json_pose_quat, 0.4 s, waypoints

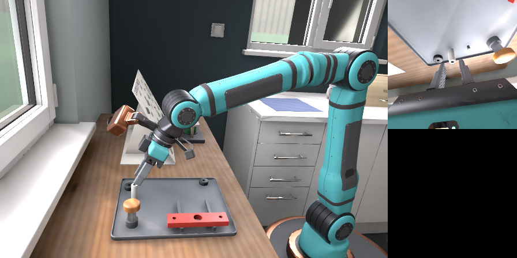R 797 115 71, 47 -1 -88, 2 100 0, 32. Camera 784 800 473, -17 -92 -35, -98 16 8
{"arm": {"position": [0.797, 0.115, 0.071], "rotation": [0.240, 0.011, 0.971, -0.003], "gripper": 0.032}}

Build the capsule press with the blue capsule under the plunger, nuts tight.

{"arm": {"position": [0.805, 0.115, 0.036]}}
